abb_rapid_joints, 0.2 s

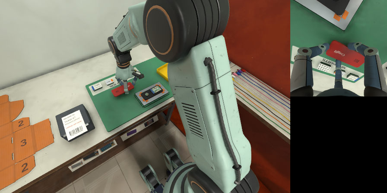R joints 0 22 96 -1 51 -89, 491 2 840, -1 -1 -100, 0 100 -1, 53, tips 0 -35 146, 31 17 146, -30 16 146. Torso joints 144. Base. Camera 46 171 1384, 50 -32 -81, -53 -84 0
MoveAbsJ [-0.4,21.9,95.9,-0.6,51.0,-89.2], vmax, fine, tool0;
g_MoveTo 53.3;
Set_thumb [0.0,-34.8,145.8];
Set_index [30.8,17.4,145.8];
Set_middle [-29.6,16.3,145.8];
Set_torso [143.6];
Set_base [0.0,0.0,0.0];

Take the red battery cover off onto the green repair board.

MoveAbsJ [-0.5,23.0,96.4,-0.4,49.1,-89.3], vmax, fine, tool0;
g_MoveTo 38.8;
Set_thumb [0.0,-20.7,141.6];
Set_index [11.5,6.9,139.0];
Set_middle [-11.8,7.9,138.8];
Set_base [0.1,0.3,0.0];
